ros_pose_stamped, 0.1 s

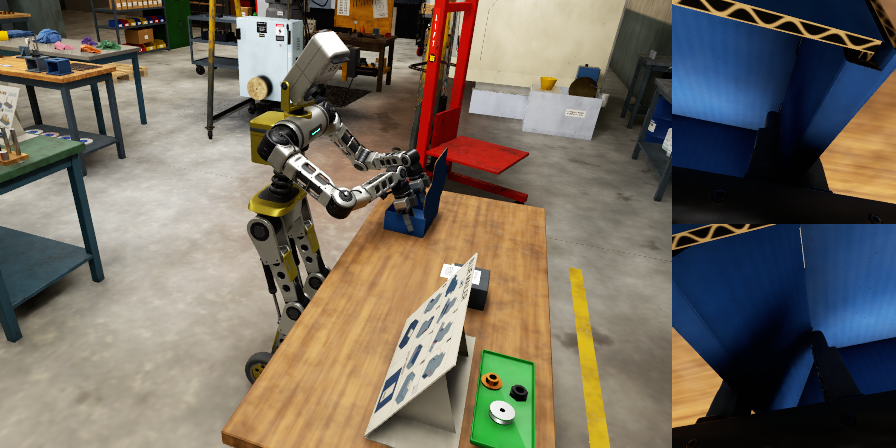R 510 3 34, 40 -2 -92, 5 100 0, 44. L 525 216 29, 44 -3 -90, 7 100 0, 9. Base. Camera 766 -1634 887, -29 84 -47, 94 34 4
right_pose: {position: {x: 0.5103, y: 0.0026, z: 0.0344}, orientation: {x: 0.025, y: 0.979, z: -0.004, w: 0.203}}
right_gripper: {position: 0.0435}
left_pose: {position: {x: 0.5245, y: 0.2164, z: 0.0290}, orientation: {x: 0.033, y: 0.973, z: -0.008, w: 0.227}}
left_gripper: {position: 0.0089}
base: {forward: 0.0000, left: 0.0000, turn_left: 0.000}

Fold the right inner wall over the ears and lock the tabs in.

right_pose: {position: {x: 0.5114, y: 0.0020, z: 0.0258}, orientation: {x: 0.024, y: 0.981, z: -0.005, w: 0.193}}
right_gripper: {position: 0.0434}
left_pose: {position: {x: 0.5250, y: 0.2171, z: 0.0278}, orientation: {x: 0.033, y: 0.972, z: -0.008, w: 0.231}}
left_gripper: {position: 0.0004}
base: {forward: 0.0000, left: 0.0001, turn_left: 0.000}
